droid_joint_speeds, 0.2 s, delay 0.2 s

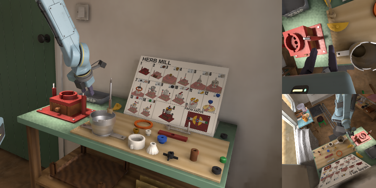R joints -35 32 -8 123 96 21 62, 486 285 139, 29 44 -85, 72 -69 -11, 32. Torso joints 480. Base. Camera 409 -626 429, 29 91 -30, 96 -28 7

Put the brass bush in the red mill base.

[-0.17, 0.21, -0.59, -0.40, -1.19, 0.64, 0.81, 0.56, 0.001, 0.000, 0.000, 0.00]
